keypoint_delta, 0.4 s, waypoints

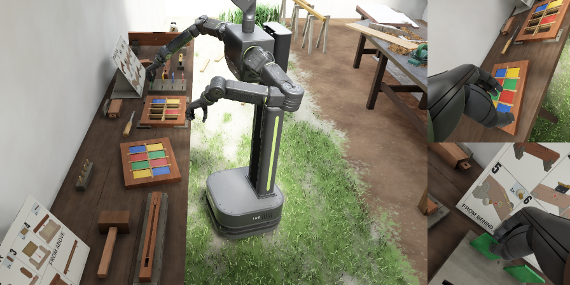R -378 998 2202, 0 100 0, -100 0 -3, 1, tips 13 32 104, 18 45 105, 3 46 105, -11 44 103, -23 43 92. L -50 808 1397, 0 100 0, 87 0 -49, 39, tips 13 -14 105, 17 -65 106, 3 -65 105, -11 -66 102, -23 -68 92. Base. Camera 1076, 1 55 83, 100 -2 0

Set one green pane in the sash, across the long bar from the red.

R500479499495500499504500499t501510497i499496499m500498499r501496498l500501500 L500500500504500498496500502t500500500m500500500r500500500l500500500 B500500500
